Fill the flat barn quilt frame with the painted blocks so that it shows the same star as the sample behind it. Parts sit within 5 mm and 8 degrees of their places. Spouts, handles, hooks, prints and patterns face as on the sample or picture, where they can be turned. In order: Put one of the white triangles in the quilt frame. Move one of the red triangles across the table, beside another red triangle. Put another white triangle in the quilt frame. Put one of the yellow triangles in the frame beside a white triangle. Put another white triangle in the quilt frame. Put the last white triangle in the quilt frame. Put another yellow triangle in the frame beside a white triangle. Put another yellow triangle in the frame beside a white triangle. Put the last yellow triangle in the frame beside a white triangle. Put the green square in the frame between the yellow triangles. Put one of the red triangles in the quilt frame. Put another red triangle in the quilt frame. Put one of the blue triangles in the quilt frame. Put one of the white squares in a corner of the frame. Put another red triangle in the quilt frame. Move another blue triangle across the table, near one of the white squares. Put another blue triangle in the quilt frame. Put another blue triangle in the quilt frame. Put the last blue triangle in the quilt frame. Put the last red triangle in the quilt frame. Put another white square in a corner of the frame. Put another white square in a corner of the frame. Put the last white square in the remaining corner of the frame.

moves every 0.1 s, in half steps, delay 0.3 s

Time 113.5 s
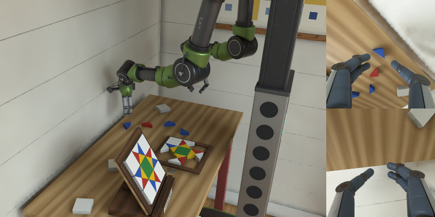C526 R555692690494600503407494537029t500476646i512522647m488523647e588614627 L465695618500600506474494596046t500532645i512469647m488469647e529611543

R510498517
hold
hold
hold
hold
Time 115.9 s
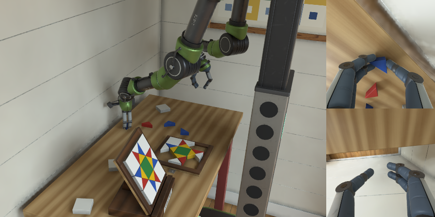C526 R559692699500600500407500538029t500476646i512522647m488523647e584614633 L465710619498600507474493596022t500520646i512481647m488481647e523609548

hold
L501498497
Lm500506498
L501496497
L501484497
L504470500
L518448508501504502500
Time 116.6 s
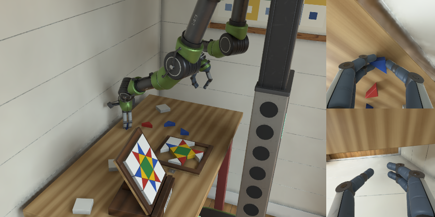C526 R559692699500600500407500538029t500476646i512522647m488523647e584614633 L465710619499600507474493596021t500519645i512482646m488481646e523609548

L538432517501510502500
L566434529500518500500
L589446541500524500500
L606468549500528500500
L616484555500530500500
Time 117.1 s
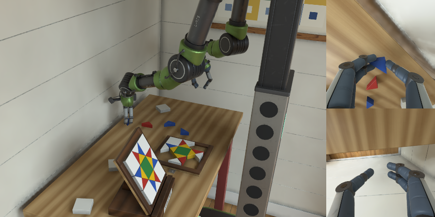C526 R559692699500600500407500538029t500476646i512522647m488523647e584614633 L467703620498600507476493597020t500519645i512482646m488481646e528610544

L617494557499532498500
L618498556499532498500
L618498556501532497500
L620498557502532499500
L620498557502532499500
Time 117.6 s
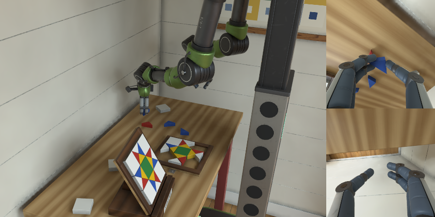C526 R560692699500600500407500538029t500476646i512522647m488523647e584614633 L488696630499600507495493600020t500519645i512482646m488481646e535612542

L618498556502532499500
L618498556501532497500
L618500556501532497500
L618508556499532498500
L615514553500532500500
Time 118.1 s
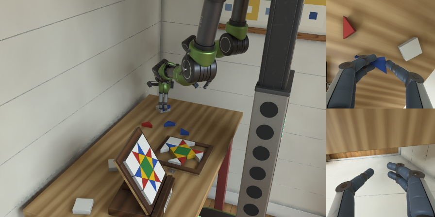C526 R559692699500600500407500538029t500476646i512522647m488523647e584614633 L512696643501600507518493598020t500519645i512482646m488481646e538611546

L601526545500528500500
L579534535502522499500
L550534522
L527528510
L512518500
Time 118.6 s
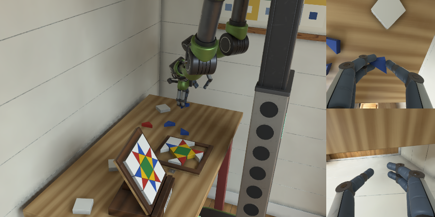C526 R559692699500600500407500538029t500476646i512522647m488523647e584614633 L536699655502600506540494591020t500519645i512482646m488481646e540608558

L503508498500502500500
hold
hold
hold
L501514497
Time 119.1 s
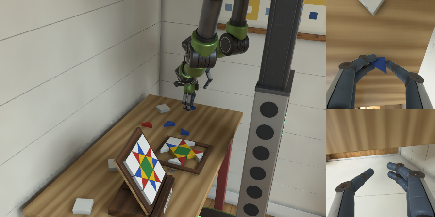C526 R559692699500600500407500538029t500476646i512522647m488523647e584614633 L542704658503600506545493589020t500519645i512482646m488481646e541605565

L500530496
L500536496
L501528497t500496499i500502500m500505499
L501518497t500499500i500501500m500502500
R501498495500502500500 Lt500501500i500499500m500499500
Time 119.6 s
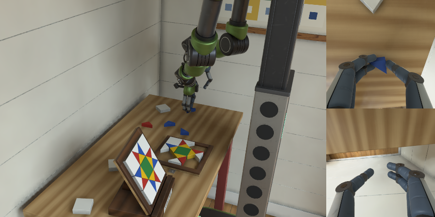C526 R560692699500600500407500538029t500476646i512522647m488523647e584614633 L542707658503600506546493589020t500519645i512482646m488481646e541604567

R497498488500504500500 L502504496t500502500i500498500m500498500
R493498481500508500500 Lt500504500i500496500m500496500
R482498478505512504500 L501494497t500504500i500495500m500496500
R471498478510516508500 L501480497t500501500i500498500m500499500
R459500478515518514500 L500460493t500499500
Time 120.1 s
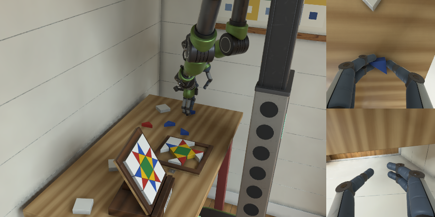C526 R559692698500600500408500539029t500476646i512522647m488523647e584614633 L542711658503600506545494589024t500521645i512481646m488479647e540602572

R454500476516522516500 L499442482500502500500
R452502466514526515500 L492432454498508501500
R454502453511530515500 L485432423498516501500t500501500i500499500
R458504444505532513500 L479450394497522502500
R463506436502534511500 L478470376497526502500
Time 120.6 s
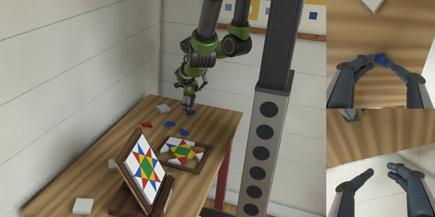C526 R552693694494599508414490550029t500476646i512522647m488523647e587614629 L542704657503600506546493588027t500522645i512479646m488478647e541605565

R467508431496536509500 L476486368495528503500
R473510426493536504500 L477496365495530503500
R481512421489534502500 L475502366495530503500
R490514416486532496500 L476508368495528503500
R501516411481528491500 L480516382495524503500
